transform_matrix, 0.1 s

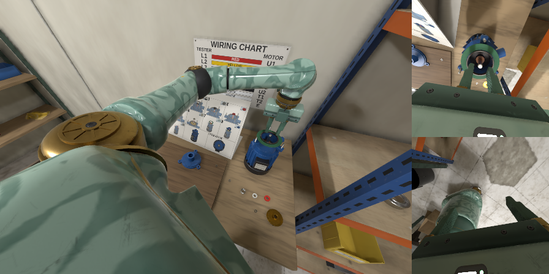R 258 -288 -13, 0 -1 -100, -12 -99 1, 110. L 540 236 232, 0 0 -100, 53 -85 0, 29. Base. Head 55 46. Camera 104 66 599, 40 57 -72, 82 -57 0
right matrix: 0.993 -0.118 -0.002 0.258 -0.119 -0.993 -0.008 -0.288 -0.001 0.008 -1.000 -0.013; gripper: 0.110
left matrix: 0.851 0.526 -0.002 0.540 0.526 -0.851 -0.004 0.236 -0.004 0.002 -1.000 0.232; gripper: 0.029
base: 0.000 0.000 0.000
head: 0.961 0.803

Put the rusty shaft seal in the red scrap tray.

right matrix: 0.993 -0.119 -0.002 0.258 -0.119 -0.993 -0.008 -0.288 -0.001 0.008 -1.000 -0.013
left matrix: 0.850 0.526 -0.001 0.539 0.526 -0.850 -0.002 0.235 -0.002 0.001 -1.000 0.228
